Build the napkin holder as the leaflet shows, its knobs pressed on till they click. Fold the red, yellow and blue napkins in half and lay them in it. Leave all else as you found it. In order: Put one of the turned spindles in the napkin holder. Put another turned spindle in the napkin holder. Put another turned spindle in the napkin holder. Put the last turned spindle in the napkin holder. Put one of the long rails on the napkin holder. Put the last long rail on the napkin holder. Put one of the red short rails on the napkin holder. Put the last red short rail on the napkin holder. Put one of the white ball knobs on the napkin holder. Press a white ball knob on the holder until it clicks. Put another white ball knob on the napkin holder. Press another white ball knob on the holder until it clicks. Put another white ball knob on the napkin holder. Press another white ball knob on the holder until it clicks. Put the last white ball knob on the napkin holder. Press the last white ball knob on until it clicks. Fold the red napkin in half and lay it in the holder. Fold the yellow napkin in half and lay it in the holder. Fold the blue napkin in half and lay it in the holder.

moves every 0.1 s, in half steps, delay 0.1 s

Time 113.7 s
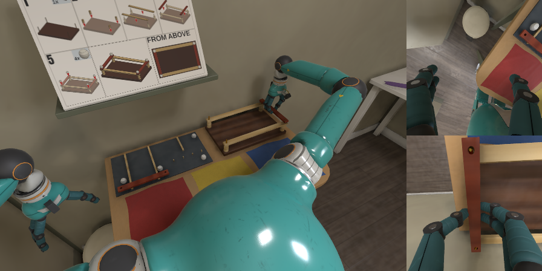C544 R581658461500600500409500459017t500483645i512517646m488516646e613593394 L405635313500600500560500580126t500575645i512426647m488426647e390586240

R500510500
R500510500
R500510500
R500508500
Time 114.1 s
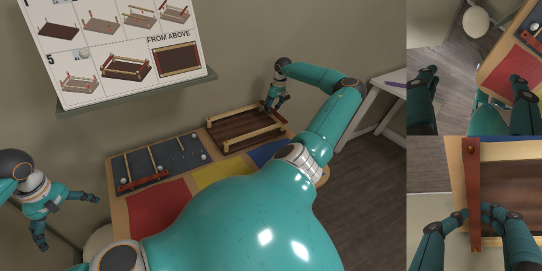C544 R581660461500600500409500459017t500483645i512517646m488516646e613593394 L405635313500600500560500580126t500575645i512426647m488426647e390586240

hold
hold
Rt500507498i500493498m500493498
Rt500501500i500500501m500500501
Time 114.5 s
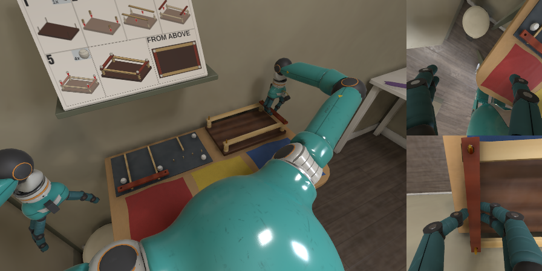C544 R581660461500600500409500459017t500483645i512516646m488516646e613594394 L405635312500600500560500580126t500575645i512426647m488426647e390586240

Rt500499500i500502500m500502500
Rt500498500i500503500m500503500
Rt500497499i500504499m500504499
Rt500495500i500505500m500505500
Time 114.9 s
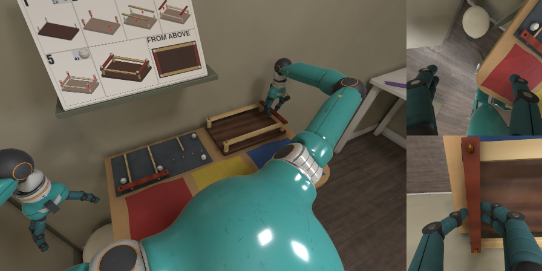C544 R581660461500600500409500459021t500480645i512519647m488519647e613594394 L405635313500600500560500580126t500575645i512426647m488426647e390586240

hold
hold
hold
hold
R500490500
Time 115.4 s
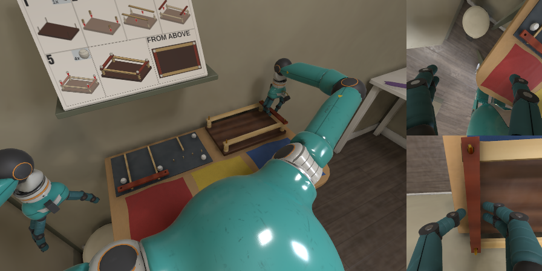C544 R581660461500600500409500459030t500476645i512523647m488523647e613594394 L405635313500600500560500580126t500575645i512426647m488426647e390586240

R500482500
R500478500
R498478498
R490482494500496500500
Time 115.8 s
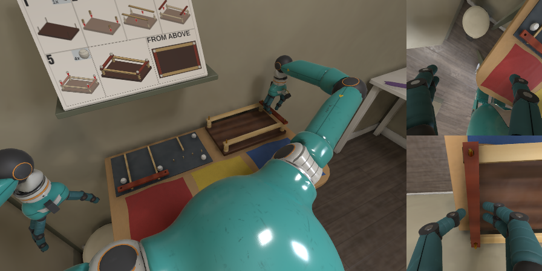C544 R581656461500600500409500459030t500476645i512523647m488523647e613593394 L405635313500600500560500580126t500575645i512426647m488426647e390586240

R482488491500492500500
R467494486500488500500
R453498478500484500500
R445500475500478500500
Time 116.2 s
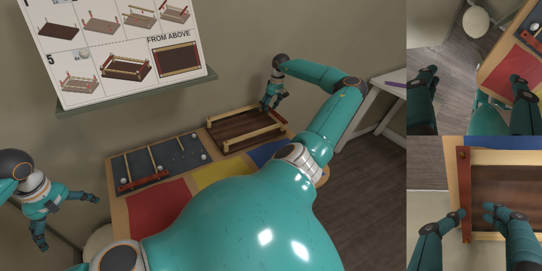C544 R576655459500600500412500453030t500476645i512523647m488523647e613592394 L405635313500600500560500580126t500575645i512426647m488426647e390586240

R441502473500474500500
R443504475500472500500
R449506476498470500500
R451506478498468500500
